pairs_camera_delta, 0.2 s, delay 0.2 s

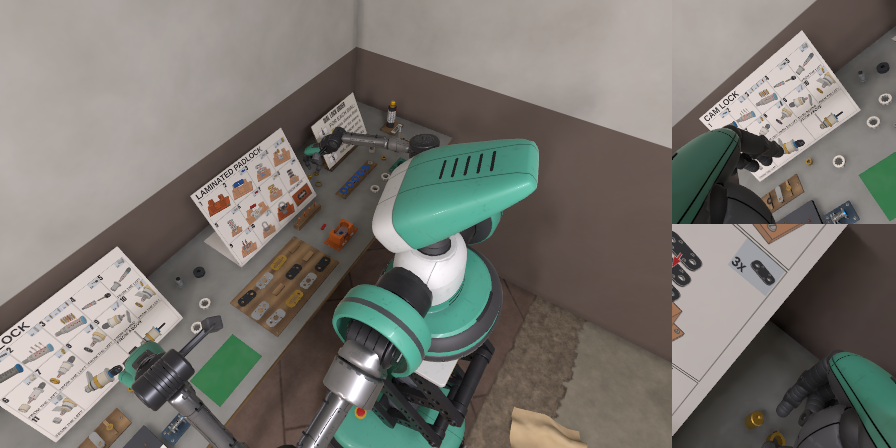R -92 -224 1574, -1 62 78, -82 -45 35, 13, tips 15 27 125, 15 66 126, 6 44 74, -9 40 66, -21 39 59. L -315 284 734, 0 64 77, 82 44 -37, 96, tips 15 12 123, 21 -106 124, 4 -106 125, -13 -107 122, -28 -104 102. Base. Camera 1127, 0 -64 -77

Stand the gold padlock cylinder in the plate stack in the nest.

R: position x=+0 y=+6 z=+7 rotation rx=+0.3 ry=+0.0 rz=+0.2 grip=-1 thumb thumb_x=+0 thumb_y=+0 thumb_z=+0 index index_x=+0 index_y=+0 index_z=+0 middle middle_x=+0 middle_y=+0 middle_z=+0 ring ring_x=+0 ring_y=+0 ring_z=+0 little little_x=+0 little_y=+0 little_z=+0 | L: position x=+0 y=+0 z=+0 | base forward=+0 left=+0 turn_left=+0.0
